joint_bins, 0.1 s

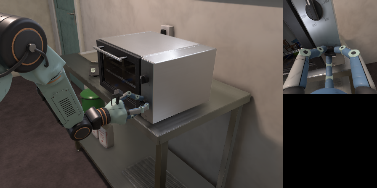R joints -31 42 107 -148 72 -59, 631 251 996, 100 1 -1, 0 -68 -73, 23, tips 0 -18 146, 15 12 146, -20 8 146. Torso joints 245. Camera 202 -356 1404, 51 74 -44, 82 -57 0

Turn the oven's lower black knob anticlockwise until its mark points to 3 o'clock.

129 127 129 127 126 114 15 128 128 128 128 128 128 128 128 128 128
